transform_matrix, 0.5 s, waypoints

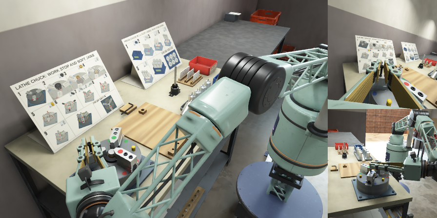R 580 823 182, 80 -59 -11, -59 -81 1, 12. Base. Camera 94 1133 701, 45 -67 -58, -83 -56 1
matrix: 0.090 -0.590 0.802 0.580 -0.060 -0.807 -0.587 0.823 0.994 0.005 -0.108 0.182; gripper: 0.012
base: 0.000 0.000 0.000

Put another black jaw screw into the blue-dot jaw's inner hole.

matrix: 0.090 -0.590 0.802 0.580 -0.058 -0.807 -0.587 0.823 0.994 0.007 -0.107 0.172; gripper: 0.000
